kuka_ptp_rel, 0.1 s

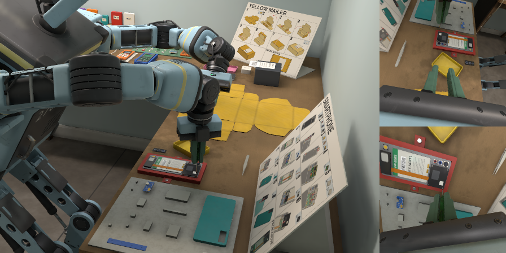R joints 141 10 -118 82 -66 71 125, 551 -34 78, 0 0 -100, 89 46 0, 8. L joints 112 55 -78 97 -57 68 -59, 529 180 127, -4 -72 -70, -100 6 0, 20. Torso joints 346. Base. Camera 728 -940 676, -19 86 -48, 97 24 4

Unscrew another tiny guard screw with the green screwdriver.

R: PTP_REL {A1 -0.32, A2 0.01, A3 -0.16, A4 0.05, A5 -0.27, A6 -0.30, A7 -0.13}
R: GRIP(0.0)
